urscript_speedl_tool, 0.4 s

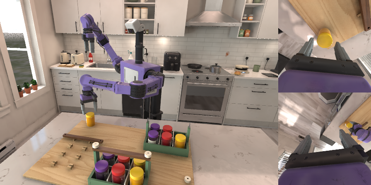R -369 162 1275, 0 100 0, 61 0 -79, 94. L -320 524 989, 0 100 0, -84 0 -54, 70. Base. Camera 1564, 1 36 93, 100 -2 0

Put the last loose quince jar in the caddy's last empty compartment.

speedl(in_tool([0.000, 0.000, 0.000, 0.00, 0.00, 0.00]), a=5) # right
rq_move(0) # right
speedl(in_tool([-0.001, 0.001, 0.059, 0.00, 0.00, 0.00]), a=5) # left
rq_move(66) # left
set_base([0.000, 0.000, 0.000])
